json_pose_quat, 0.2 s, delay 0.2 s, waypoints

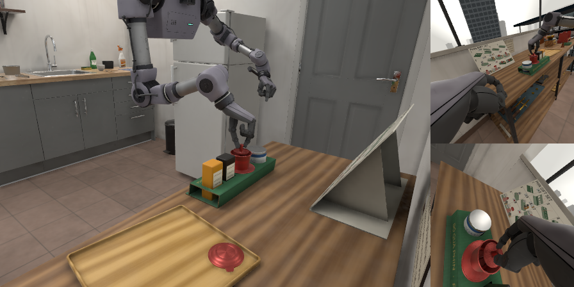R 454 -230 129, 10 -15 -98, 83 55 0, 2, tips 15 34 125, 21 58 125, 5 44 67, -12 41 60, -27 39 54. L 330 331 167, -13 -43 -89, -80 57 -16, 0, tips 33 -78 95, 26 -111 121, 5 -40 64, -11 -38 59, -27 -36 55. Base. Camera 754 -1034 435, -42 84 -34, 89 45 3
{"right": {"position": [0.454, -0.230, 0.129], "rotation": [0.077, 0.471, 0.878, -0.041], "gripper": 0.002, "thumb": [0.015, 0.034, 0.125], "index": [0.021, 0.058, 0.125], "middle": [0.005, 0.044, 0.067], "ring": [-0.012, 0.041, 0.060], "little": [-0.027, 0.039, 0.054]}, "left": {"position": [0.330, 0.331, 0.167], "rotation": [0.157, 0.429, -0.873, 0.169], "gripper": 0.000, "thumb": [0.033, -0.078, 0.095], "index": [0.026, -0.111, 0.121], "middle": [0.005, -0.040, 0.064], "ring": [-0.011, -0.038, 0.059], "little": [-0.027, -0.036, 0.055]}, "base": [0.000, 0.000, 0.000]}

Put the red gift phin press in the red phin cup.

{"right": {"position": [0.454, -0.230, 0.113], "rotation": [0.077, 0.472, 0.877, -0.040], "gripper": 0.000, "thumb": [0.018, 0.039, 0.123], "index": [0.021, 0.054, 0.124], "ring": [-0.012, 0.042, 0.058], "little": [-0.028, 0.039, 0.054]}, "left": {"index": [0.026, -0.110, 0.121], "ring": [-0.011, -0.038, 0.058], "little": [-0.027, -0.036, 0.056]}}
